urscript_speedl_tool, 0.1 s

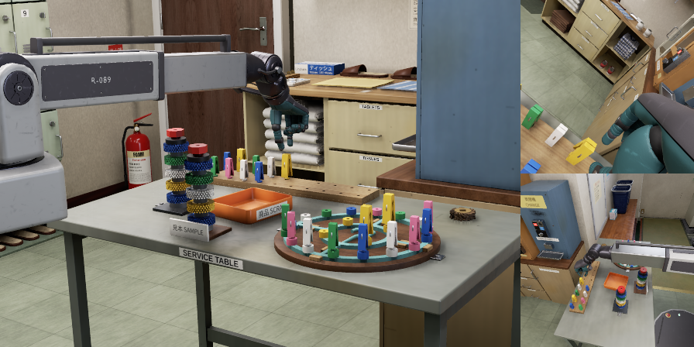R 50 427 2035, 0 100 0, 55 0 83, 10, tips 15 27 122, 16 68 123, 6 36 87, -9 32 78, -18 32 70. Base. Camera 542, -1 24 97, 100 3 0

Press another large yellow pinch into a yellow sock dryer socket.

speedl(in_tool([0.016, 0.030, 0.051, 0.00, 0.00, 0.00]), a=5)
rq_move(229)
set_thumb([0.000, 0.000, 0.000])
set_index([0.000, 0.000, 0.000])
set_middle([0.000, 0.000, 0.000])
set_ring([0.000, 0.000, 0.000])
set_little([0.000, 0.000, 0.000])
set_base([0.000, 0.000, 0.00])
